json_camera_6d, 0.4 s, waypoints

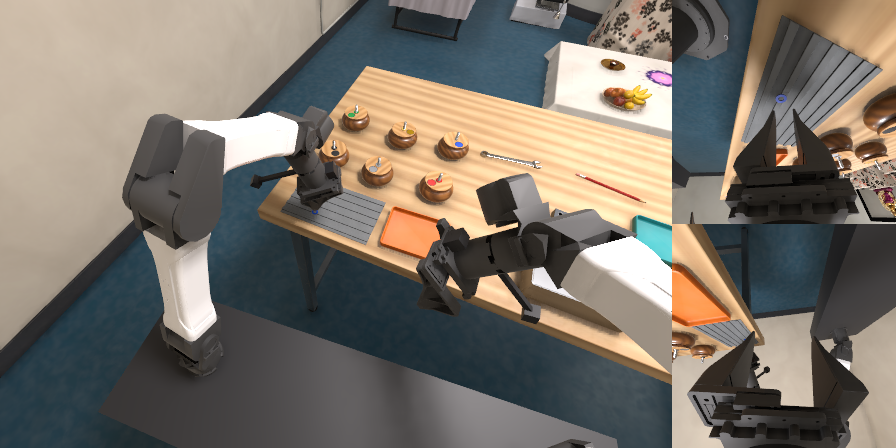R 168 114 544, -61 28 74, -49 59 -64, 75. L -54 -51 766, 34 45 83, -7 -86 50, 23. Camera 1495, 0 -56 -83
{"right": {"position": [0.168, 0.114, 0.544], "rotation": [0.618, 0.753, 0.226, -0.490, 0.594, -0.638], "gripper": 0.075}, "left": {"position": [-0.054, -0.051, 0.766], "rotation": [-0.938, 0.229, 0.260, -0.072, -0.864, 0.498], "gripper": 0.023}}

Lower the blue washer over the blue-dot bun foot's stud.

{"right": {"position": [0.168, 0.114, 0.544], "rotation": [0.618, 0.753, 0.226, -0.490, 0.594, -0.638], "gripper": 0.075}, "left": {"position": [-0.055, -0.052, 0.774], "rotation": [-0.904, 0.020, 0.426, 0.231, -0.816, 0.529], "gripper": 0.023}}
